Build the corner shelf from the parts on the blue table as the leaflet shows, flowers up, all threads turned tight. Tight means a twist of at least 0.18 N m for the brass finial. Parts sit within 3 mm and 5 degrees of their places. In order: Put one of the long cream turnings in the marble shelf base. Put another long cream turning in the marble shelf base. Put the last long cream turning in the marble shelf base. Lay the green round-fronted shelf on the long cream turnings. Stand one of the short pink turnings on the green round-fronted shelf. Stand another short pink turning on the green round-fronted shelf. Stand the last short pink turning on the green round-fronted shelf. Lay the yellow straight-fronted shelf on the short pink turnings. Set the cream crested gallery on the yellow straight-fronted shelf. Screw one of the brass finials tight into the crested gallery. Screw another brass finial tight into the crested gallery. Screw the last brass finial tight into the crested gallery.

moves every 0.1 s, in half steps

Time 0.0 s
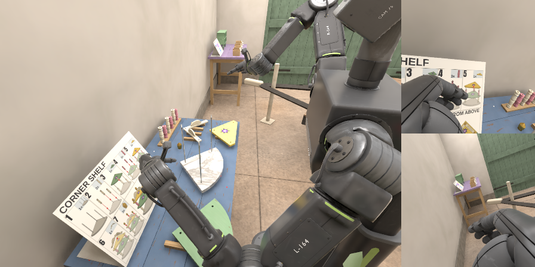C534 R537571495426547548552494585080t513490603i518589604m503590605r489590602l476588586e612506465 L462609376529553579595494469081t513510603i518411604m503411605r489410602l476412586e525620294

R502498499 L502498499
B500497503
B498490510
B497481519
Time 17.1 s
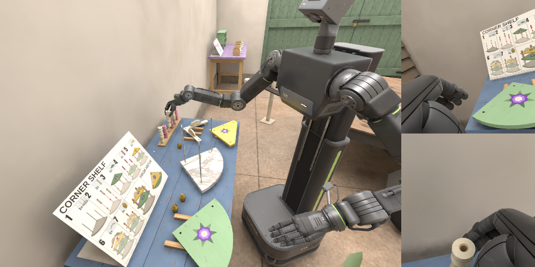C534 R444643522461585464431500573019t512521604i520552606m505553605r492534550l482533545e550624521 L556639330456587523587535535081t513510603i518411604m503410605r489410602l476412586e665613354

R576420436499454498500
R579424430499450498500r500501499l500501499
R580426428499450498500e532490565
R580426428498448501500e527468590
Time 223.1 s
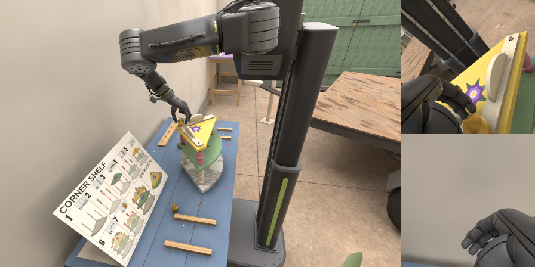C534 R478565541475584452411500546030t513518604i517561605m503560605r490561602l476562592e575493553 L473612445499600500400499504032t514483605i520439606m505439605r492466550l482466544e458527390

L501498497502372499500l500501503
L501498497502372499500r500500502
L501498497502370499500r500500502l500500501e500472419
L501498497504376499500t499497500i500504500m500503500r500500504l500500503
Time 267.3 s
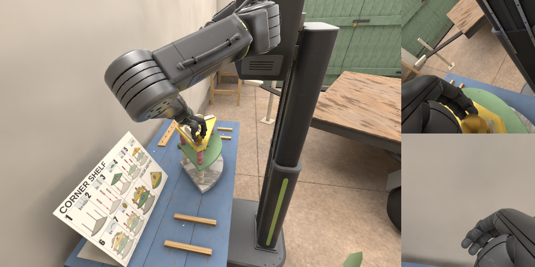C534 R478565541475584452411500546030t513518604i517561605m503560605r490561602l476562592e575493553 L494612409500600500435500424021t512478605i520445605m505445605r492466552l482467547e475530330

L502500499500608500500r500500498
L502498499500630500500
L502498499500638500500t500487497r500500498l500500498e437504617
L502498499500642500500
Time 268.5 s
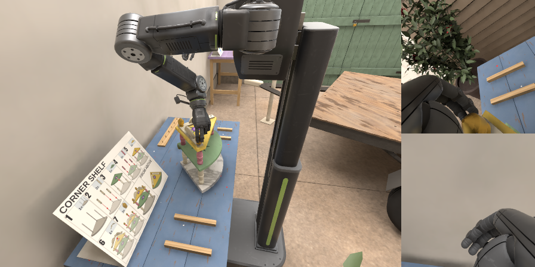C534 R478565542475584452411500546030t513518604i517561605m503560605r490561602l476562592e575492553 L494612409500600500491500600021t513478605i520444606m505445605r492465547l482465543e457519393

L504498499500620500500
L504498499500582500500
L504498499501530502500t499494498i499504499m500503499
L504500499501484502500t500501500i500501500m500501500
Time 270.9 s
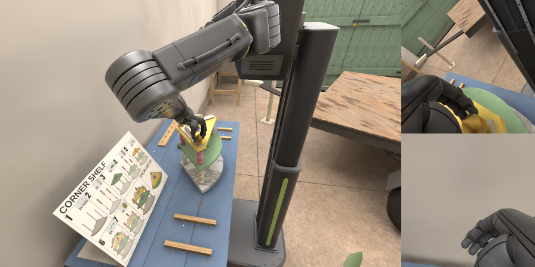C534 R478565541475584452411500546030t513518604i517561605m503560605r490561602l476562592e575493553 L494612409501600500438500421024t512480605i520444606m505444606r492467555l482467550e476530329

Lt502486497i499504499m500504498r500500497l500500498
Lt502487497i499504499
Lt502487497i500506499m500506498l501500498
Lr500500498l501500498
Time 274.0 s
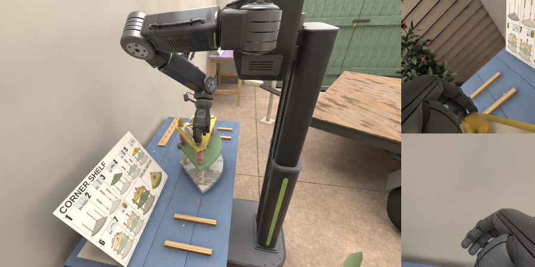C534 R478565541475584452411500546030t513518604i517561605m503560605r490561602l476562592e575492553 L494612409500600500509500600025t513480605i520441606m505443605r492464547l482465543e458519398

L501500497500372500500t501503500i500497500m500497500
L501500497502370499500t500503500m500497500r500500501l500500501e490512393
L501500497502370499500t499502500r500502505l501502502
L501500497500370500500r500501504l500502504e506522372
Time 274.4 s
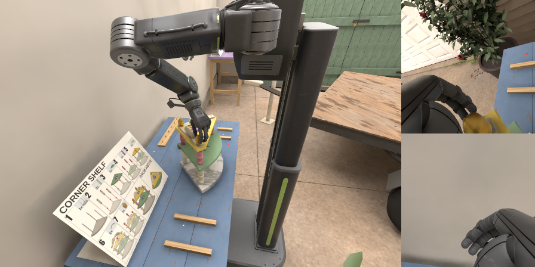C534 R478565541475584452411500546030t513518604i517561605m503560605r490561602l476562592e575492553 L494612409500600500438500578031t514482605i520439606m505439606r492465548l482466544e456521380

L501500497500370500500l500501503e518532359
L500500496499370498500r500500502l500500502e534542349
L500500496502370499500l500500501
L500500496502370499500r500500502l500500501
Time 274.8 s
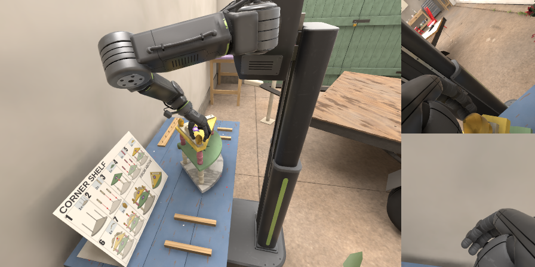C534 R478565541475584452411500546030t513518604i517561605m503560605r490561602l476562592e575492553 L494612409500600500401500513031t513483605i520439606m505439606r492466552l482467547e460526356

L500498496500370500500l500500501
L503498497500370500500r500500502l500500501e570516378
L503498497502376499500t500497500i500506500m500503500r500501503l501500503
L504500499502406499500t500494500i500508500m500506500
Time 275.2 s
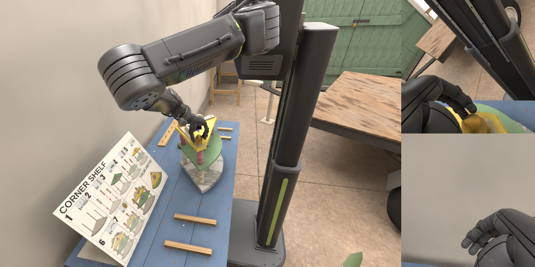C534 R478565541475584452411500546030t513518604i517561605m503560605r490561602l476562592e575493553 L494612409500600499419499441030t513482605i520439606m505440606r492466554l482467548e471529336

L504498499504440499500i500508499
Lt500495500i500508499m500506500
L502500499503488501500t500497499i499503499m500502499
Lt501492498i499504499m500503498r500499499l500500499
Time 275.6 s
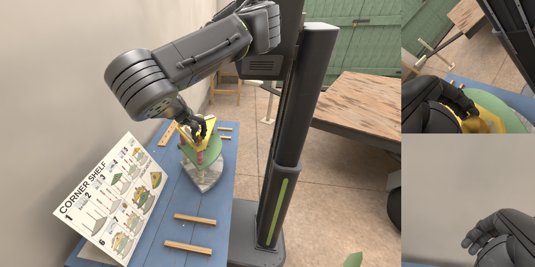C534 R478565541475584452411500546030t513518604i517561605m503560605r490561602l476562592e575493553 L494612409501600500438501422022t512480605i521446606m505444606r492467556l482467550e476529330

Lt502488497i498506498m500505497r500500497l500500498
Lt502486497i499507498m500506498
Ll500500498
L502498499498526501500r500500498l501500498
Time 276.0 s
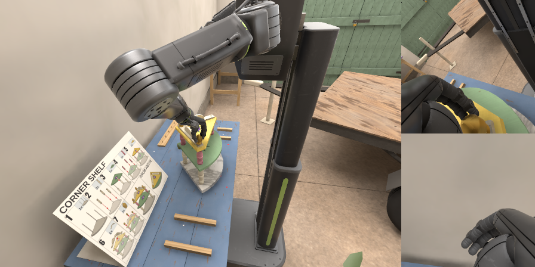C534 R478565541475584452411500546030t513518604i517561605m503560605r490561602l476562592e575493553 L494612409500600501438501421021t512479605i520446606m506444605r492467553l482467548e476529329

L502500499498570501500i499507498r500500498
L502500499500610500500e441502583
L502500499500630500500r500500498l500500498
L502498499502638499500e436500622
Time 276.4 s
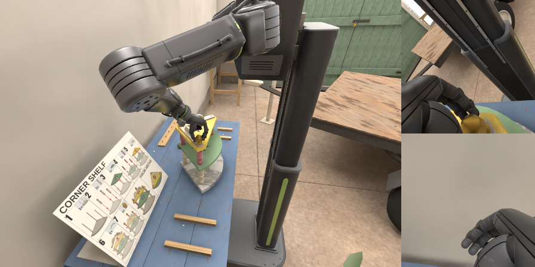C534 R478565541475584452411500546030t513518604i517561605m503560605r490561602l476562592e575493553 L494612409500600500407500462021t513479605i521446606m506445605r492467551l483467546e468530340

L502498499500640500500
L502498499500642500500r499499498l500500498
L503498501500642500500e457478648
L503500501498642501500e463454665
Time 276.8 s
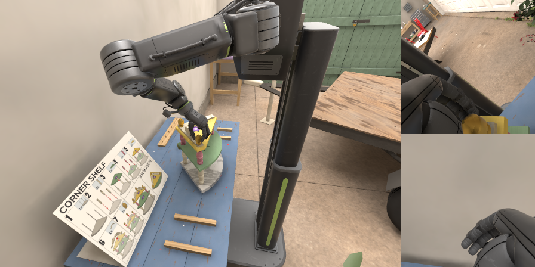C534 R478565541476585452411500546030t513518604i517561605m503560605r490561602l476562592e575492553 L494612409500600501406500533021t514479605i521446606m506445605r492466549l482467544e459529361

L502498499498642501500e476446667
L502498499499642503500t498487496i498508498r500499499l500499499
L503498501499642503500e506462643
L502498499501642502500e517460639
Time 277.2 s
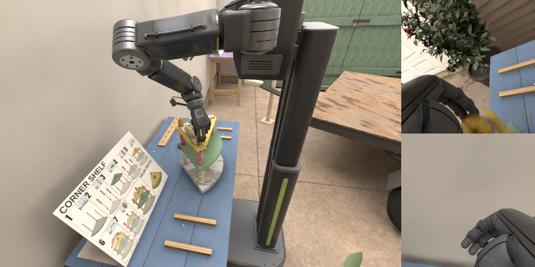C534 R478566541476584452411500546030t513518604i517561605m503560605r490561602l476562592e575492553 L494612409500600500471500596021t515478605i521445606m506445605r492465548l482466543e457521387

L504500499500642500500e521478614
L504498499500620500500
L504498500500582500500
L504498499501530502500t499494499i499505499m500503499
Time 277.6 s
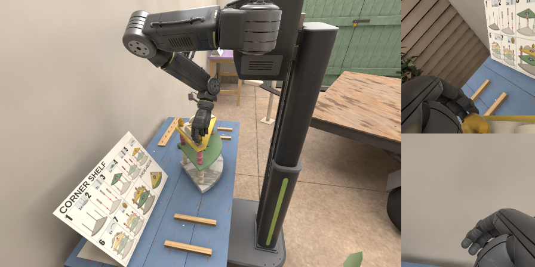C534 R478565542475584452411500546030t513518604i517561605m503560605r490561602l476562592e575492553 L494612409501600500540500591021t514478604i521445606m506444606r492465548l482466543e460518403

L504498499501484502500t500501500i500501500m500501500
L504500499500440500500t500501500i500499500m500499500e489502466
L504500499502406499500t500502500i500498500m500499500
L504500499502384499500t501502500m500498500
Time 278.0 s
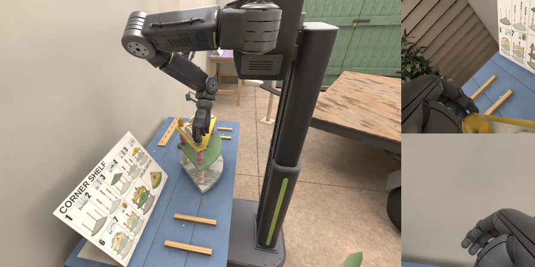C534 R478565542475584452411500546030t513518604i517561605m503560605r490561602l476562592e575492553 L494612409500600500517500598024t514479604i521443607m506443606r492465548l482466543e459519399

L501500497500374500500t501503500i499498500m500497500e482508406
L501500497500370500500t500503500i499494499m500496500r500501502l500501503
L499500498500370500500t499502500i499495499m500497499r500501505
L499500498500370500500t498501500i500498499l500501505
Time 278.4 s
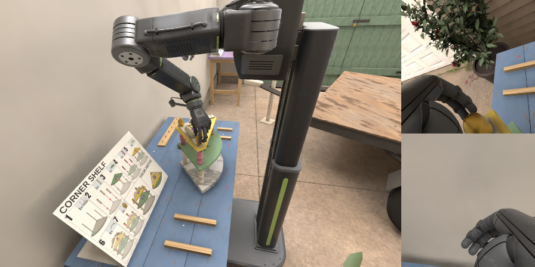C534 R478565541475584452411500546030t513518604i517561605m503560605r490561602l476562592e575492553 L494612409500600500454500589030t515482604i520439606m506439606r492466549l482466544e456521382

L501500497500370500500e511526364
L501500497500370500500i500501500r500500502l501500503e526540352
L500500496500370500500r500500502
L500500496500370500500
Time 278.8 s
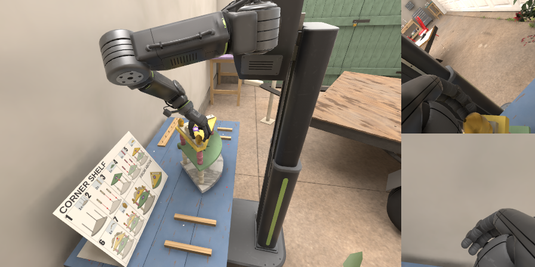C534 R478565541475584452411500546030t513518604i517561605m503560605r490561602l476562592e575492553 L494612409500600499403500522032t513483604i520438605m506438605r492466553l482467549e459526359

L502500495502370499500r500500502l500500501
L501500497502370499500e568520373
L503500497502370499500
L503498497502390499500t500495500i500506500m500505500
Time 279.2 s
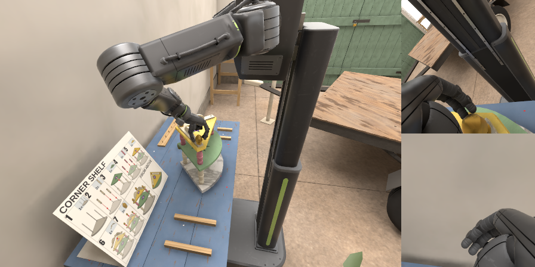C534 R478565541475584452411500546030t513518604i517561605m503560605r490561602l476562592e575492553 L494612409500600499414500448032t513483604i520438606m506438605r492466555l482467550e469529338

L503498497502422499500
L504498499503456501500i500506500
Lt500501500i500506500m500505500
Lt500501500i500506500m499500500
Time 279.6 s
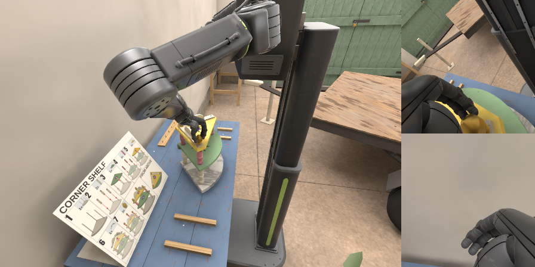C534 R478565541475584452411500546030t513518604i517561605m503560605r490561602l476562592e575492553 L494612409500600500438500422024t512480605i520445606m506443605r492466555l482467550e475529330

Lt501496499i499502499m499501499
Lt501490498i499503499m500502499r500500499l500500499
Lt501488498m500503499r500500497l500500498
Lt501493499i499502499m500501500
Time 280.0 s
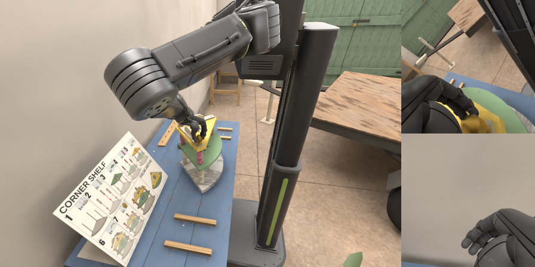C534 R478565541475584452411500546030t513518604i517561605m503560605r490561602l476562592e575492553 L494612409500600500438500421022t512479604i520445606m505444605r492466554l482467549e476529330

Lt501493499i499503499m500502500l501500498
L502500499500526500500t502492498i499505498m500503499r500500498l501499498
L502500499500570500500r500500498
L502500499500608500500r500500498l500500498
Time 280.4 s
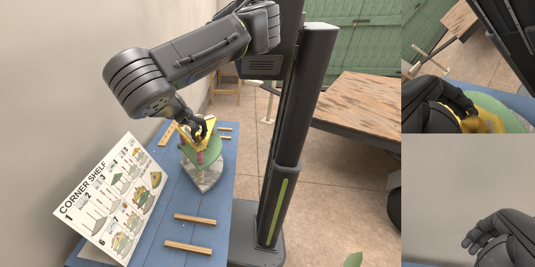C534 R478565541475584452411500546030t513518604i517561605m503560605r490561602l476562592e575492553 L494612409500600500427500431021t513479604i520445605m505444605r492466551l483466546e473529332

L503498501500630500500t500492498r500500498l500500498e434502605
L503498501500638500500t500491498m500503499r500500498
L502498499500642500500t499489497m500503499r500499498l500500498
L502498499500642500500t499488497i499505499m500504499r500499498l500499498e451496633
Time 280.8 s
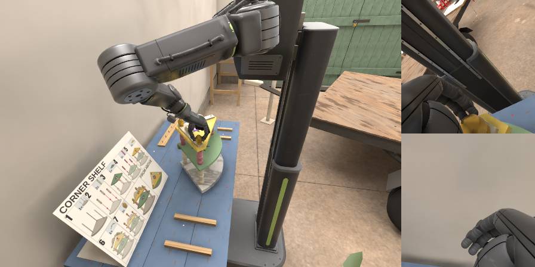C534 R478565541476585452411500546030t513518604i517561605m503560605r490561602l476562592e575492553 L494612409500600501400500503021t514479604i520446605m505445604r492466549l482466544e463530350

L503498501500642500500e456478646
L503498501498642501500t498488497r500499499e463454665
L504498500498642501500i499506498e477452662
L504498499499642503500e494462651
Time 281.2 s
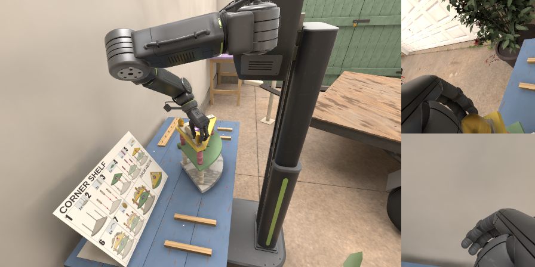C534 R478565541476585453411500546030t513518604i517561605m503560605r490561602l476562592e575492553 L494612409501600501435500576021t515478604i520445605m505445605r492465548l482465543e457524375

L504498500499640503500e506462643
L504498499501642502500t496489497r499499499e517460639
L504498499500642500500e521476614
L504498499500620500500
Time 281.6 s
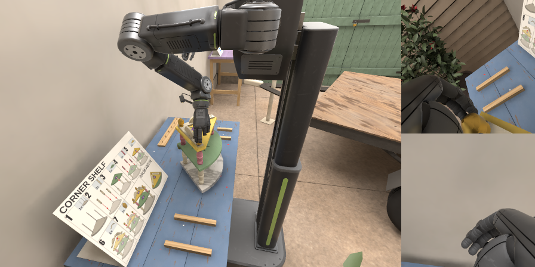C534 R478566541476584452411500546030t513518604i517561605m503560605r490561602l476562592e575492553 L494612409500600501502499600021t514478604i520444605m505444605r492464547l482465543e458519398

L504498499500580500500
L504498499501530502500t498495499i500504499m500503499
L506498498501484502500t501500500i500501500m500501500
L506498498501442502500t501501500i500499500m500499500e490504467
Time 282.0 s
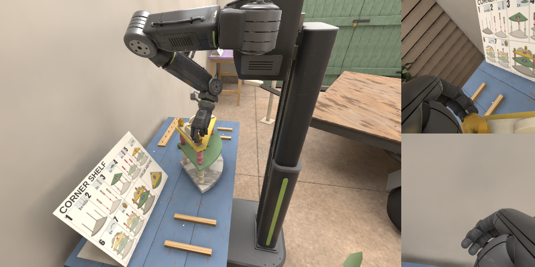C534 R478565541475584452411500546030t513518604i517561605m503560605r490561602l476562592e575492552 L494612409500600500541500591022t513478604i521444605m505443605r491464547l482465543e460518403

L504500499500406500500t501502500i499499500m500499500
L503500497500384500500t500502500i499498500m500498500e481506420
L501500497500374500500t500503500i499498500m500497500
L499500498500370500500
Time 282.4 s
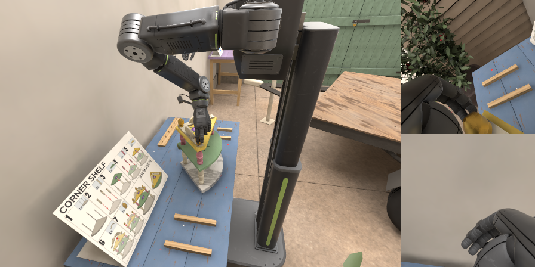C534 R478565542475584452411500546030t513518604i517561605m503560605r490561602l476562592e575492553 L494612409500600499481501598027t514480604i520441606m505441605r491464547l482465543e457520392

L499500498502370499500i500498500r500501501l500500501e493512388
L499500498502370499500t499501500l501502502
L501500497500370500500m500499500r500502505l500501504e511526364
L501500497500370500500r500501504l500501503e527542349
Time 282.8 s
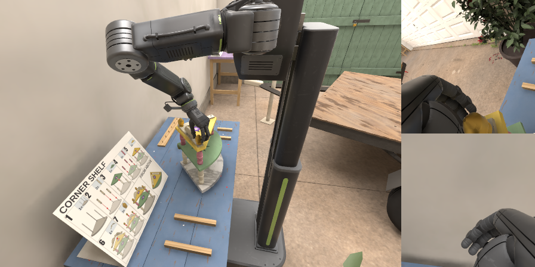C534 R478565541475584452411500546030t513518604i517561605m503560605r490561602l476562592e575492553 L494612409500600500418500558030t513482604i520439606m505439605r491465549l482467545e457522372

L500500496500370500500
L500500496500370500500r500500502l500500501
L502500495500370500500l501500501
L503500497502370499500r500500502l501500501e567518371
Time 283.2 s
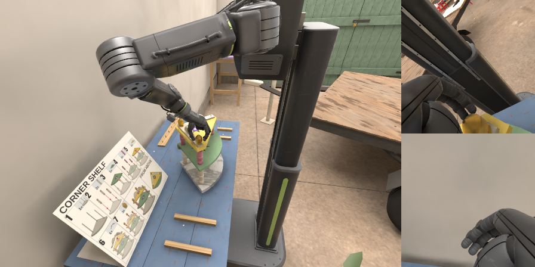C534 R478565541475584452411500546030t513518604i517561605m503560605r490561602l476562592e575492553 L494612409500600499401500485031t513482604i520439606m505439605r491466552l482467547e463527348

L501500497503368501500l501500501
L503498497502388499500t500496500i500506500m500505500r500500503l500500503
L503498497502422499500
L504498499502456499500t500496500i500506500m500505500
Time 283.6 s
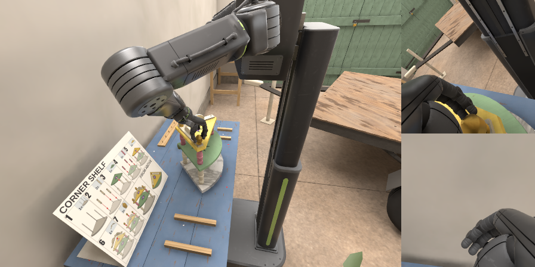C534 R478565541475584452411500546030t513518604i517561605m503560605r490561602l476562592e575492553 L494612409501600499431500427025t513480604i520443606m505442605r491466555l482467550e474529332

Lt500501500i500507500m500505500
Lt500499500i500502500m500501500
Lt500494499i500503499m500502499r500500499l501500499
Lt501488498i499504498m500504498r500500497l501500498
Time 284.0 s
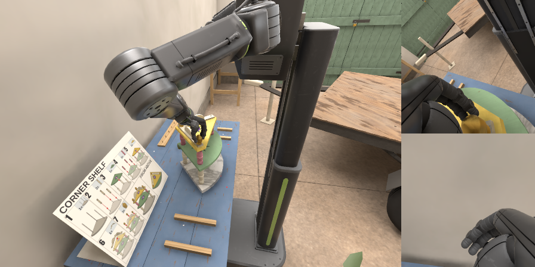C534 R478565541475584452411500546030t513518604i517561605m503560605r490561602l476562592e575493553 L494612409501600500438500422023t513481605i520445606m505444606r491466556l482467550e475529330

Lt501486497i499506498m500505498
L502500499500508500500l501500498
L502500499501546502500t501487497i499508498m500506498r500500498l500500498
L502500499501590502500r500500498
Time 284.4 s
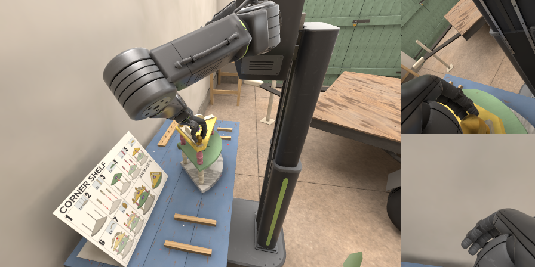C534 R478565541475584452411500546030t513518604i517561605m503560605r490561602l476562592e575492553 L494612409500600500432500427021t513479604i520446606m505445605r492466553l482467548e474529331

L502500499500622500500i499507498r500500498l500500498
L503498501499636498500e433502614
L503498501499642498500r500500498l501499498
L502498499500642500500e446496631
